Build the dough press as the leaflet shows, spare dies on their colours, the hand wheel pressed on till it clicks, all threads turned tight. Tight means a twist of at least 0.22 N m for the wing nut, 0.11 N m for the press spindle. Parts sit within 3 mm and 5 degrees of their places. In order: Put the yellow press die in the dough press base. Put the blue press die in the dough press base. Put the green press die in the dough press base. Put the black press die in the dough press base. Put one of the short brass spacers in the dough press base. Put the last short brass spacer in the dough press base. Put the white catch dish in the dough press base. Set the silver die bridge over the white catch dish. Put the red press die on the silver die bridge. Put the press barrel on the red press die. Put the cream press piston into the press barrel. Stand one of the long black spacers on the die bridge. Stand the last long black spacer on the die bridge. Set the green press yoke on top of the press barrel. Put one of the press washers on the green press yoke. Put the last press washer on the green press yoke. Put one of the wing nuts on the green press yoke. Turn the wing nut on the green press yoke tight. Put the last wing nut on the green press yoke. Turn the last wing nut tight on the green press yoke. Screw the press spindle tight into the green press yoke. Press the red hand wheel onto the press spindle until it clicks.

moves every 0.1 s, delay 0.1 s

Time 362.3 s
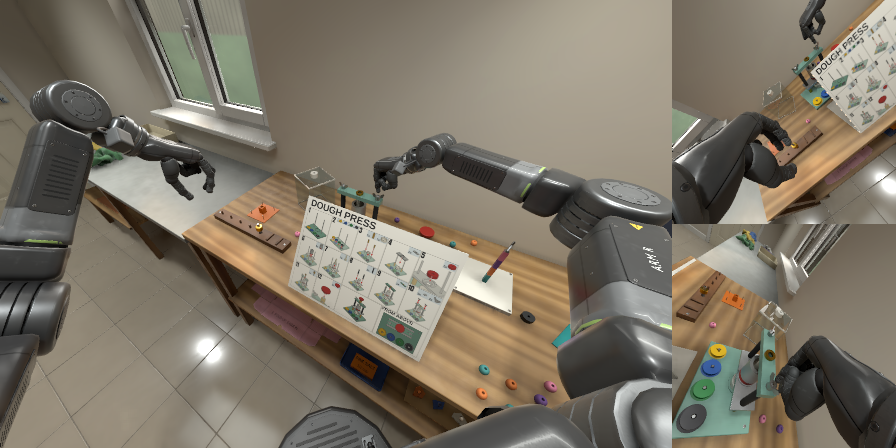C543 R536601399489598514438482576000t521544581i517546624m506543574r490540566l478538560e604555311 L421575358500600500436500423027t515474625i524432625m506432625r490460566l479461559e398571279 E485542

R494515499
R500512506
R503505511
R508500513
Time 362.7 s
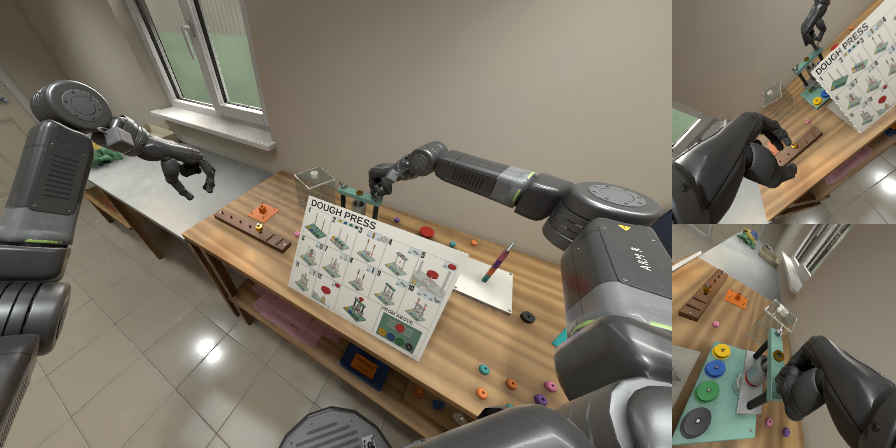C543 R533606399489598514438483576000t521544581i518546624m506543574r490540566l478538560e602557312 L421575358500600500436500423027t515474625i524432625m506432625r490460566l479461559e398571279 E485542

R513500511i499503501
R517499505
R519499499
R517499491
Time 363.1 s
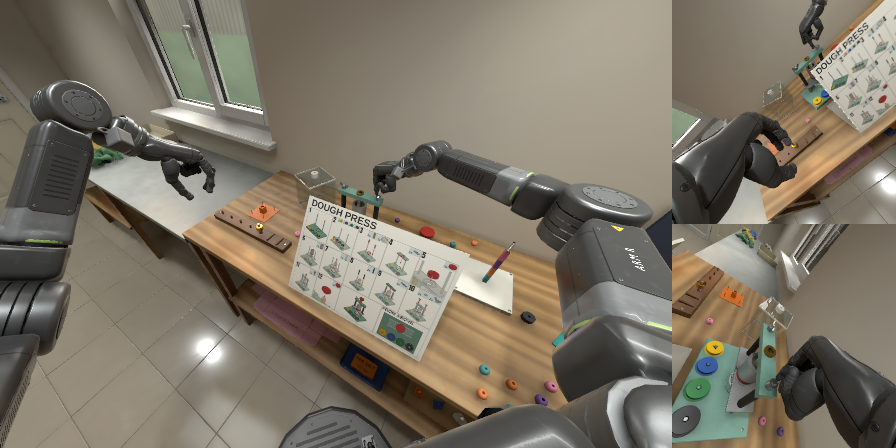C543 R538606403489598514438482576000t521544581i517550625m506543574r490540566l478538560e601559313 L422575358500600500436500423027t515474625i524432625m506432625r490460566l479461559e398571279 E485542

R513498486
R505492490i500497499
R498485497
R490483499i500496499e494492505
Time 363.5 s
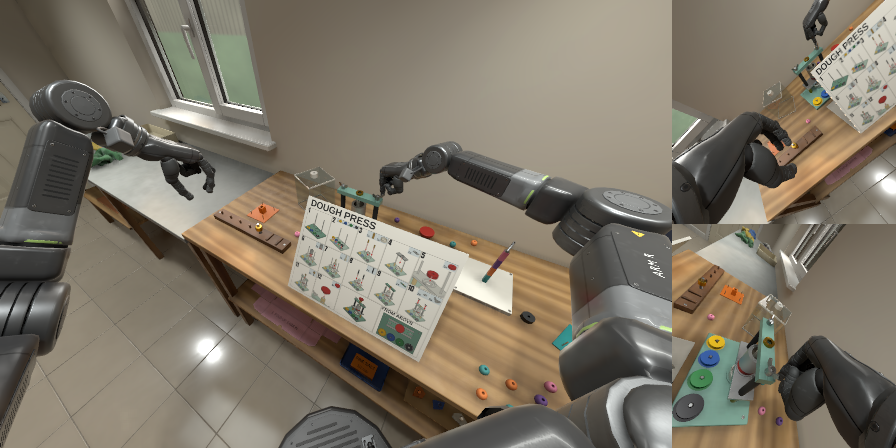C543 R542605400489598514438482576000t521544581i517551626m506543574r490540566l478538560e605558310 L421575358500600500436500423027t515474625i524432625m506432625r490460566l479461559e397571279 E485542

R484487497i500496499e493491506
R480495492i500498499
R480502489
R487508493i500501500
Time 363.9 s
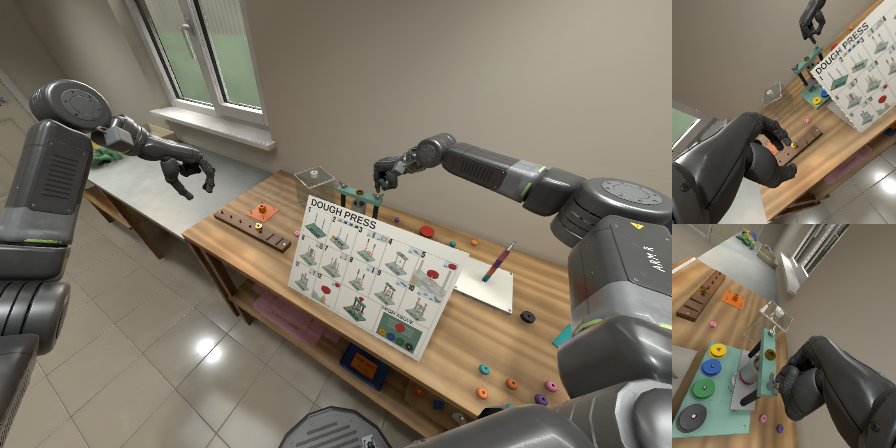C543 R536601398489598514438482576000t521544581i517547624m506543574r490540566l478538560e604555311 L421575358500600500436500423027t515474625i524432625m506432625r490460566l479461559e398571279 E485542

R494515499i500499500
R500513506
R504506512
R509500514i499504501
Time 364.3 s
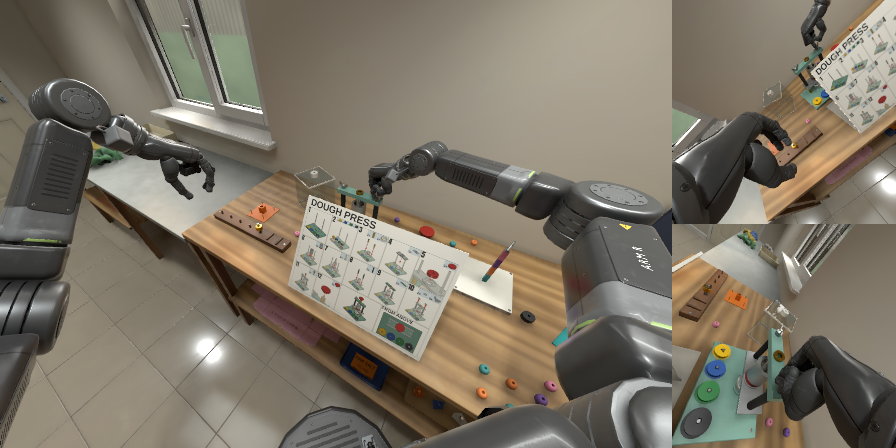C543 R533606399489598514438482576000t521544580i518544623m506543574r490540566l478538560e602557313 L421574358500600500436500423027t515474625i524432625m506432625r490460566l479461559e398571279 E485542

R513500511i499505502
R517500505
R520500499i499504501
R518499491
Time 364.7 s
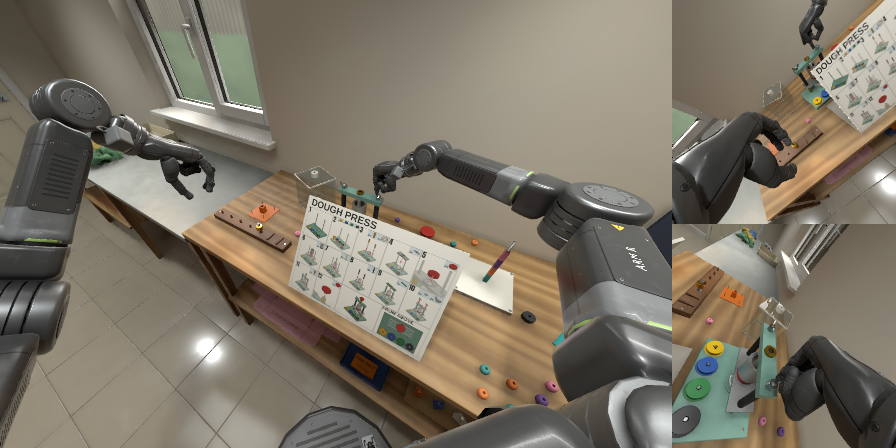C543 R538606403489598514438482576000t521544581i517549625m506543574r490540566l478538560e601558313 L422575358500600500436500423027t515474625i524432625m506432625r490460566l479461559e398571279 E485542

R513498486
R505492490i500501500
R498485497i500499500
R489482499
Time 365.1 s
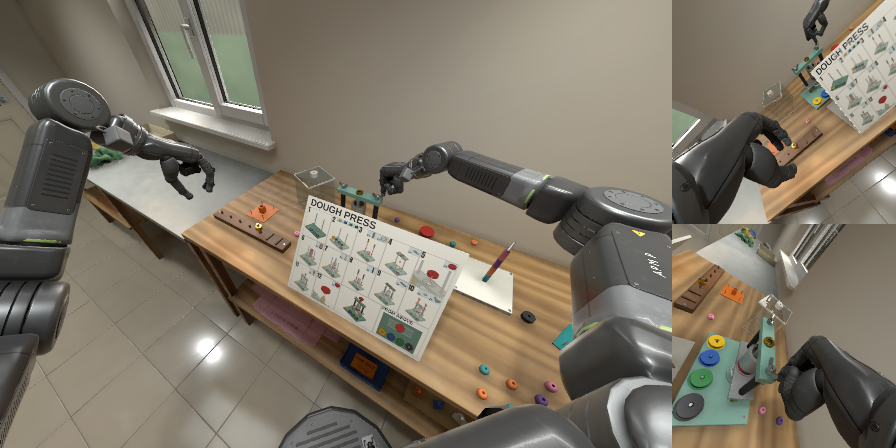C543 R542605400489598514438482576000t521544581i517549625m506543574r490540566l478538560e605558310 L421574358500600500436500423027t515474625i524432625m506432625r490460566l479461559e397571279 E485542

R483487497e493492505
R480494493i500499500e495493503
R481501490
R487511492
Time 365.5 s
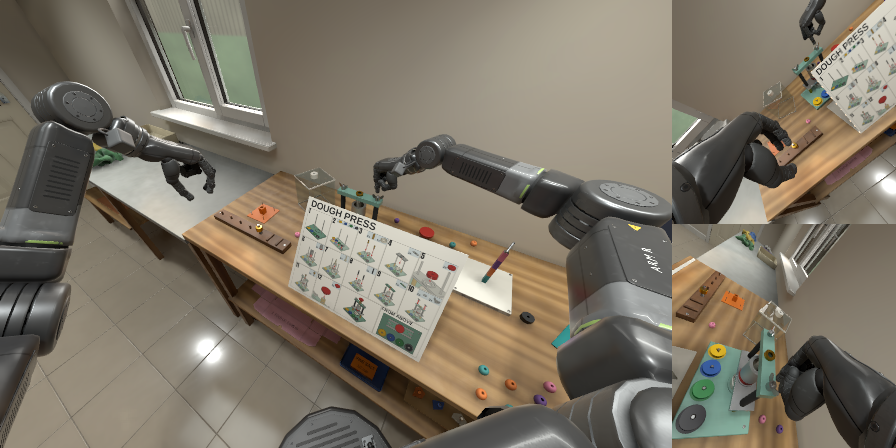C543 R537601399489598514438482576000t521544581i517549625m506543574r490540566l478538560e603556311 L421575358500600500436500423027t515474625i524432625m506432625r490460566l479461559e398572279 E485542

R494516498
R500512506
R503505512
R508500513
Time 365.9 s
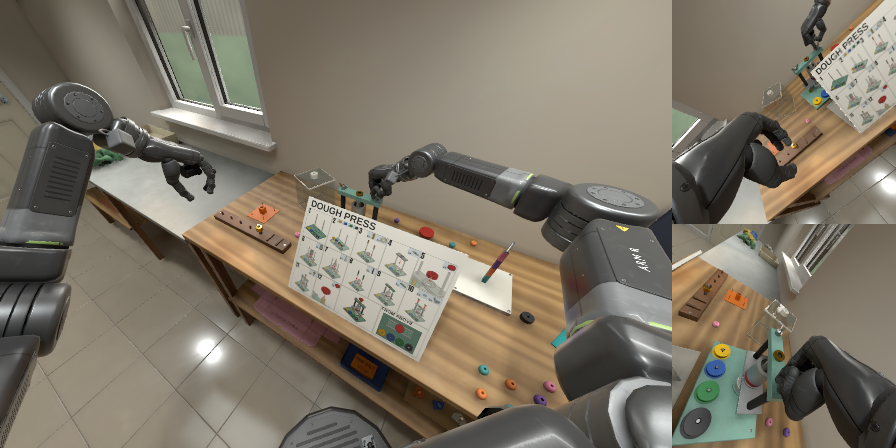C543 R533607399489598514438482576000t521544580i518545624m506543574r490540566l478538560e602558313 L421575358500600500436500423027t515474625i524432625m506432625r490460566l479461559e398572279 E485542

R513500511
R517499505
R520499499i500503501
R518499491i500502501
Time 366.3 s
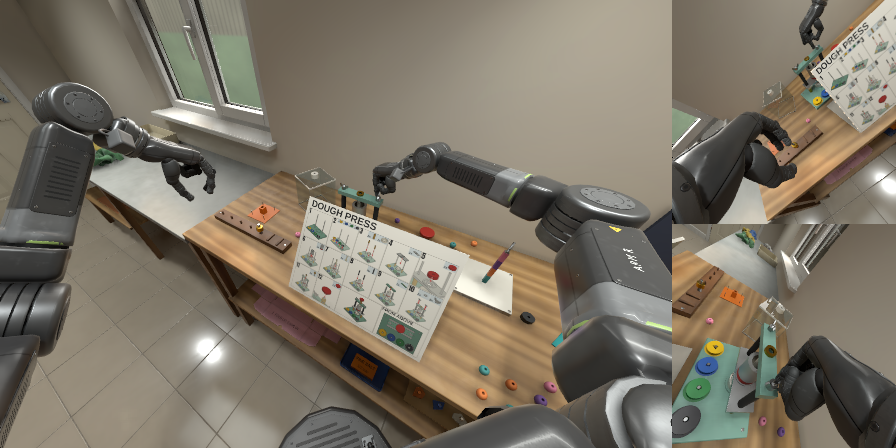C543 R538607403489598514438482576000t521544581i517548625m506543574r490540566l478538560e601559313 L421576358500600500436500423027t515474625i524432625m506432625r490460566l479461559e398572279 E485542

R513498486
R505492490i500498499
R498485497i500497499
R489483500
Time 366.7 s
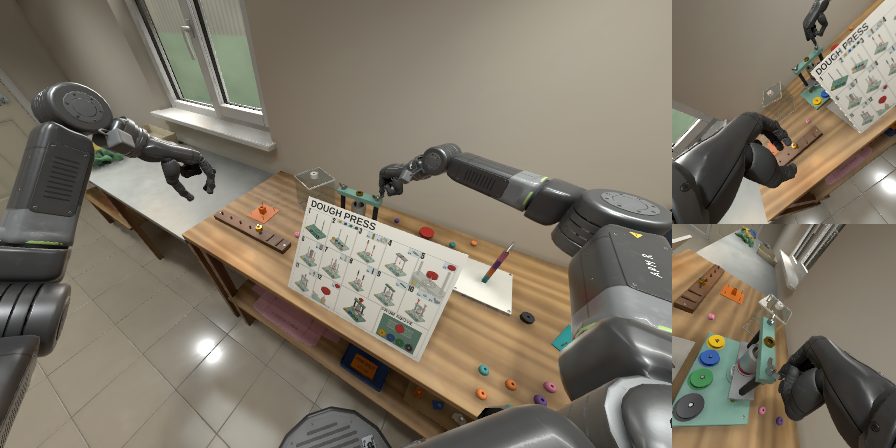C543 R542606400489598514438482576000t521544581i517553626m506543574r490540566l478538560e605559310 L421575358500600500436500423027t515474625i524432625m506432625r490460566l479461559e397572279 E485542

R483486497i500497499e492492507
R481494492i501496499e496494503
R481501489e498497501
R487510492i500499500
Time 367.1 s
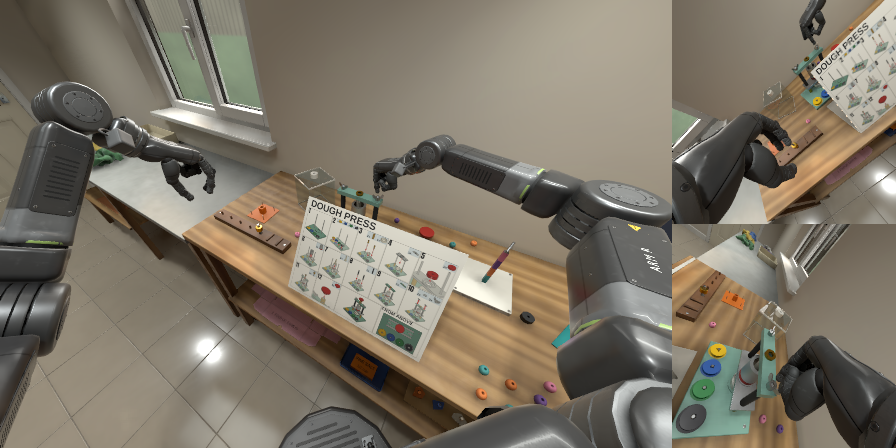C543 R536602399489598514438482576000t521544581i517549625m506543574r490540566l478538560e603556311 L421575358500600500436500423027t515474625i524432625m506432625r490460566l479461559e398572279 E485542

R494515499
R499513505
R502506509
R505501511
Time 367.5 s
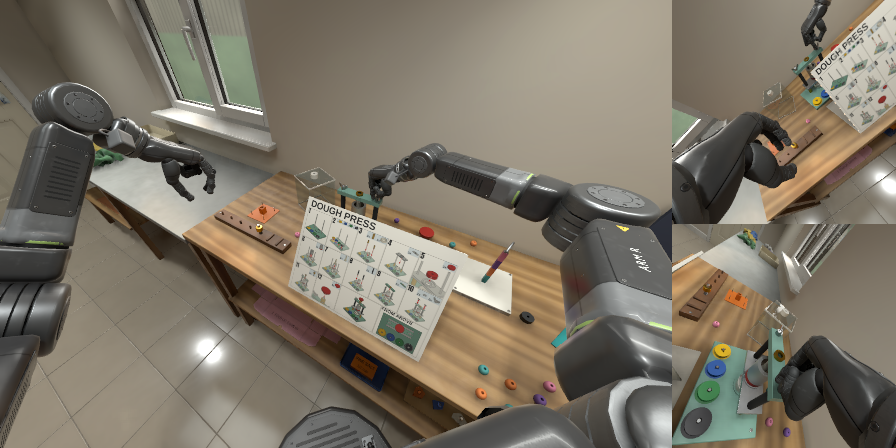C543 R533607399489598514438482576000t521544581i518546624m506543574r490540566l478538560e602558313 L421575358500600500436500423027t515474625i524432625m506432625r490460566l479461559e398572279 E485542

R507500511
R506499507i499503501
Ri499504501
hold
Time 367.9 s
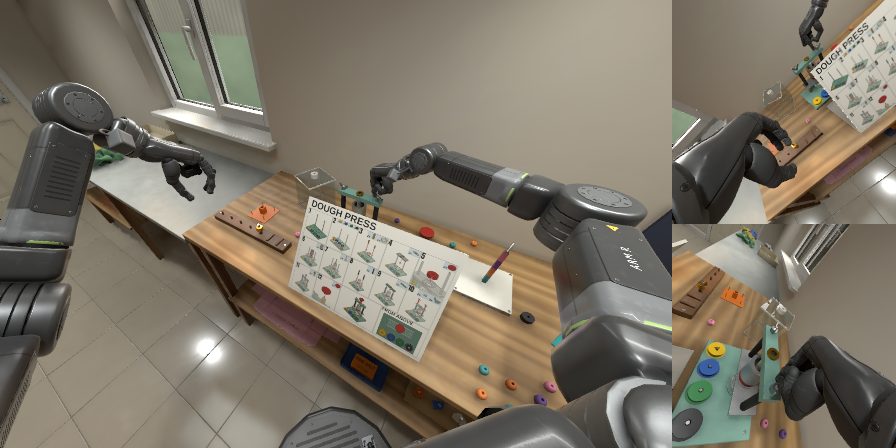C543 R535607403489598514438482576000t521544581i517548624m506543574r490540566l478538560e600559314 L421575358500600500436500423027t515474625i524432625m506432625r490460566l479461559e398572279 E485542

hold
Ri499503501
Ri499504501
R504498500i500503501
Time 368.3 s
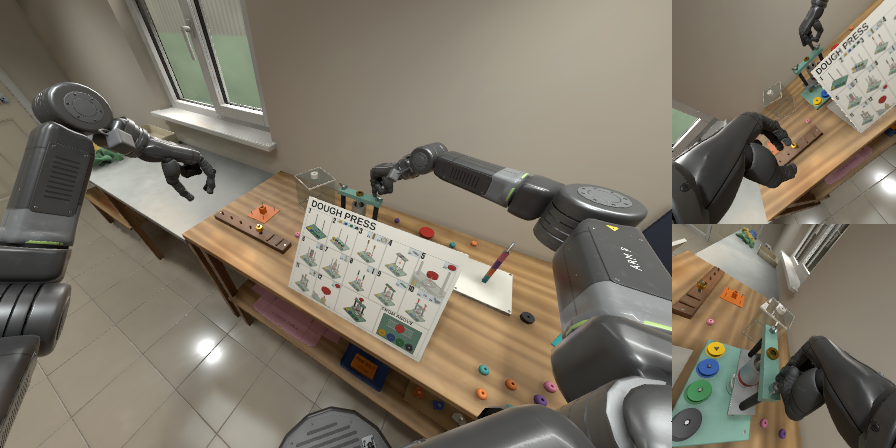C543 R535607403489598514438482576000t521544581i517548625m506543574r490540566l478538560e600559314 L421575358500600500436500423027t515474625i524432625m506432625r490460566l479461559e398572279 E485542

R507498501
R511498501
R512499499i499500500
R510499498
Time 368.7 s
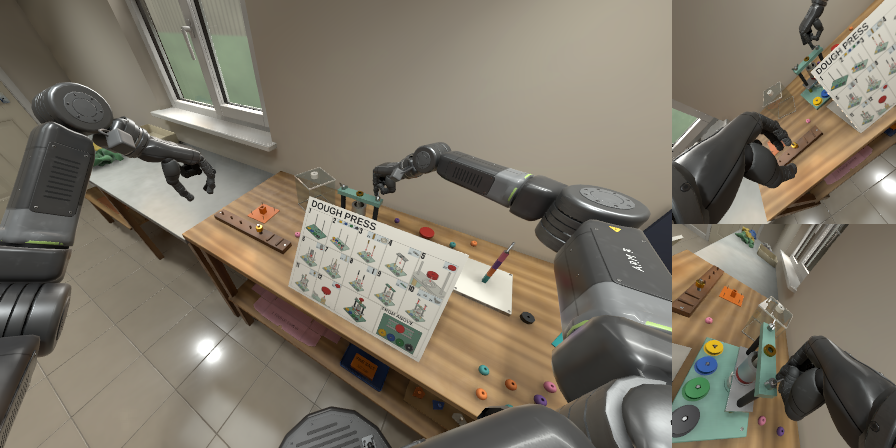C543 R538607403489598514438482576000t521544581i517551626m506543574r490540566l478538560e601559313 L421575358500600500436500423027t515474625i524432625m506432625r490460566l479461559e398572279 E485542

Ri500497499
hold
hold
R501498498
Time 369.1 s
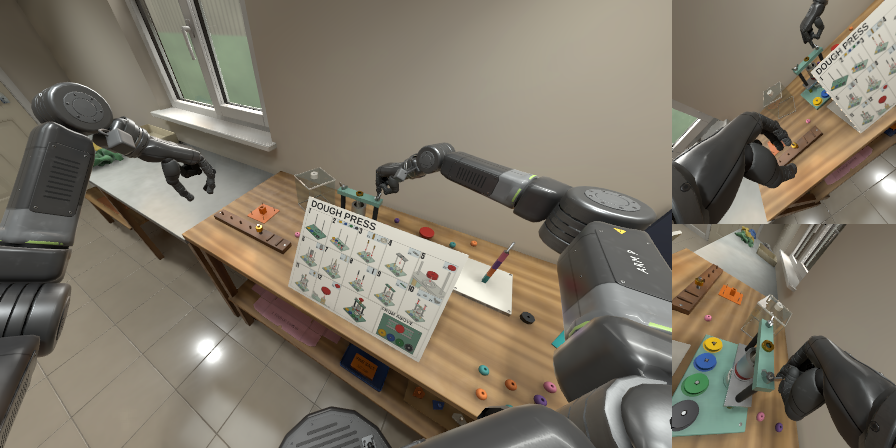C543 R540607403489598514438482576000t521544581i517551626m506543574r490540566l478538560e602559312 L421575358500600500436500423027t515474625i524432625m506432625r490460566l479461559e398572279 E485542

R503498496
R506498493
R506499490
R505499489i501494498
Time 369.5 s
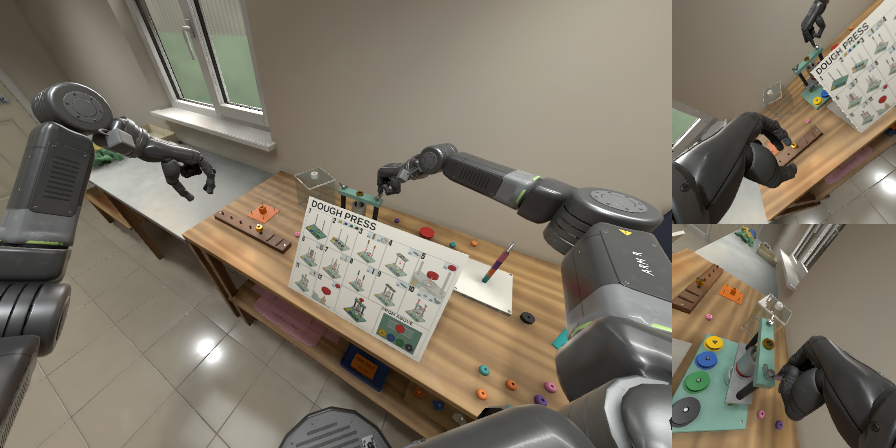C543 R541607402489598514438482576000t521544581i516553626m506543574r490540566l478538560e603559311 L421575358500600500436500423027t515474625i524432625m506432625r490460566l479461559e398572279 E485542

R503499491i501492497
Ri502490497
Ri502488496
Ri502487496
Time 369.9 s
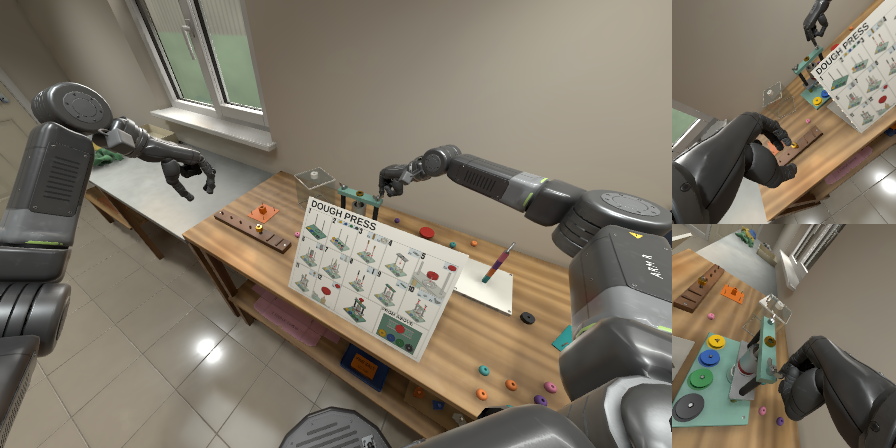C543 R542607400489598514438482576000t521544581i516555627m506543574r490540566l478538560e605559309 L421575358500600500436500423027t515474625i524432625m506432625r490460566l479461559e398572279 E485542

hold
Ri502487496
R500499493
R499499489i502488496
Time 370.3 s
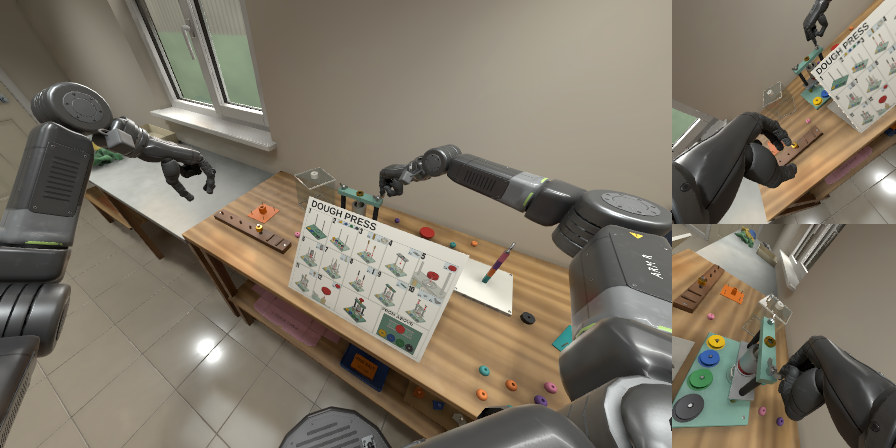C543 R542607399489598514438482576000t521544581i516553626m506543574r490540566l478538560e606559309 L422575358500600500436500423027t515474625i524432625m506432625r490460566l479461559e398572278 E485542

R499499486i502487495
R498499485i502486495
R497499487i503482494
Ri504479493
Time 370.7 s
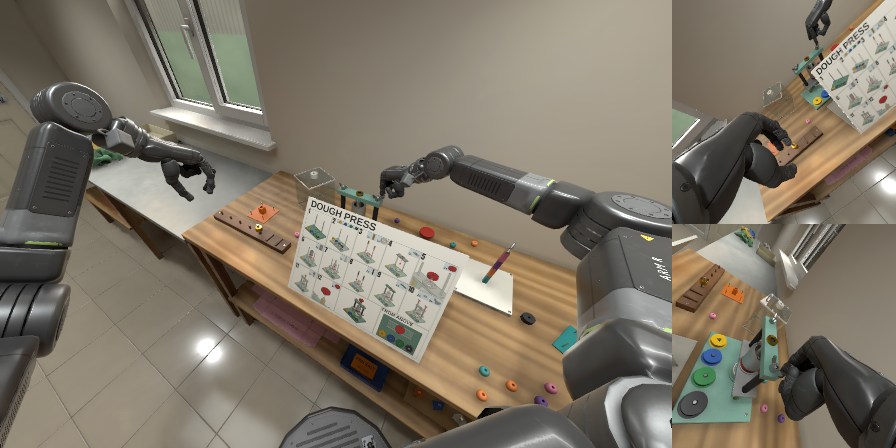C543 R542607396489598515438482577000t521544581i515558627m506543574r490540566l478538560e607559307 L422575357500600500436500423027t515474625i524432625m506432625r490460566l479461559e397572278 E485542

Ri504477492
Ri503476491
R494499489i500478492
Ri501478491
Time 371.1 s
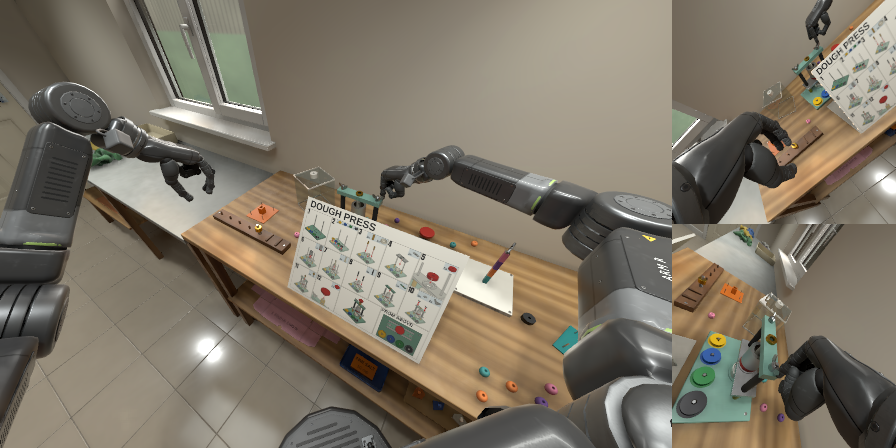C543 R542607396489598515439482577000t521544581i518555627m506543574r490540566l478538560e608558306 L421575357500600500436500423027t515474625i524432625m506432625r490460566l479461559e397572277 E485542

R493498490i503479492
R488498490i504478491
R486497490i504478491
Ri505478490e496497504
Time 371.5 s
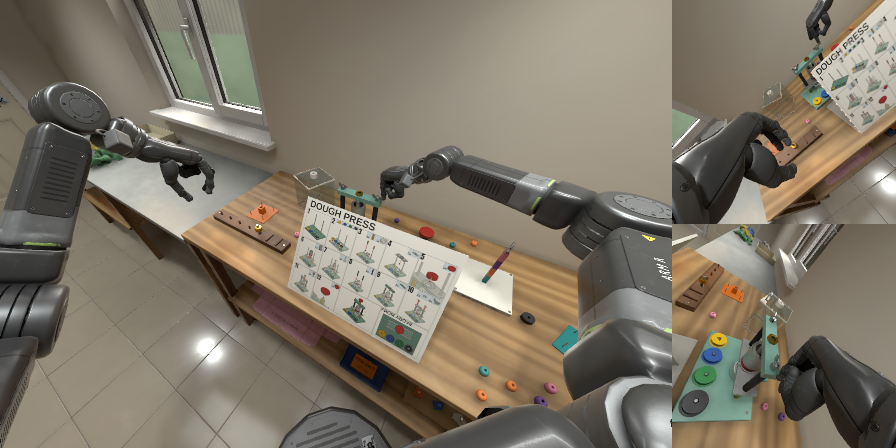C543 R542607396490598515439482577000t521544581i517550625m506543574r490540566l478538560e607558306 L421575357500600500436500423027t515474625i524432625m506432625r490460566l479461559e396572277 E485542

Ri505479490
Ri505479490
hold
hold
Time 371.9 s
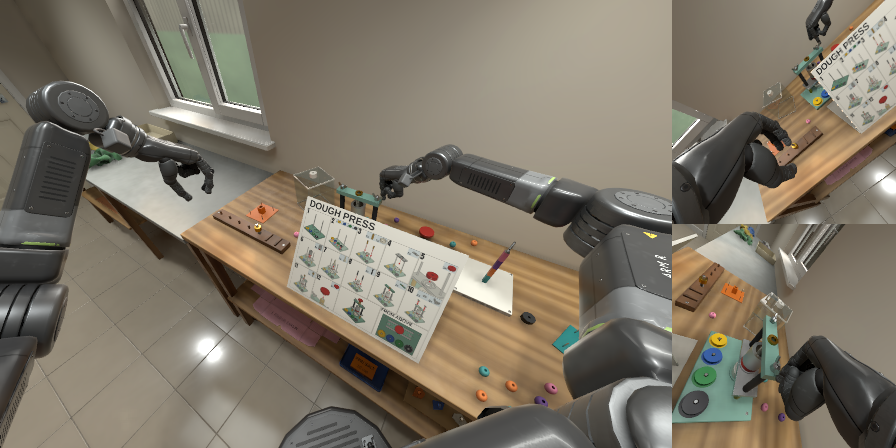C543 R541607396490598515439482577000t521544581i517547624m506543574r490540566l478538560e607557306 L421575357500600500436500423027t515474625i524432625m506432625r490460566l479461559e396572277 E485542

hold
R493498497i504481491
R496498502
R498490500
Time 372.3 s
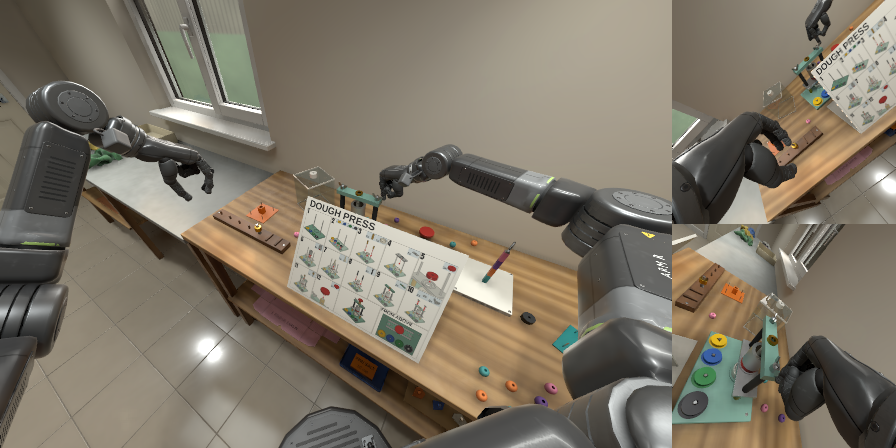C543 R541607397489598514438482577000t521544580i518544623m506543574r490540566l478538560e606557307 L421575357500600500436500423027t515474625i524432625m506432625r490460566l479461559e396572277 E485542

R497481495i504484491
R484474491i503487493
R472475490i500499500
R462477490i499506503
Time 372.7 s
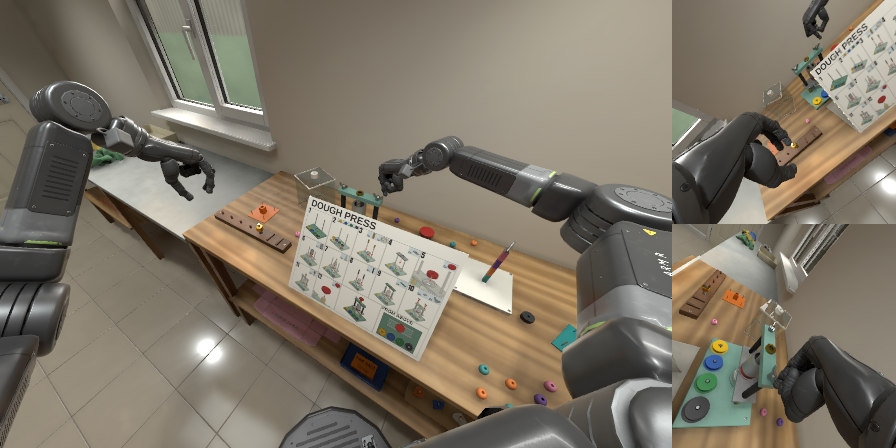C543 R538600397489598514438482576000t521542581i519537620m506543574r490540566l478538560e606556309 L421575358500600500436500423027t515474625i524432625m506432625r490460566l479461559e397572279 E485542

R461480490i499505502e486489510
R467484490e487489509 Le499499499
R477488492i500502501
R488494494
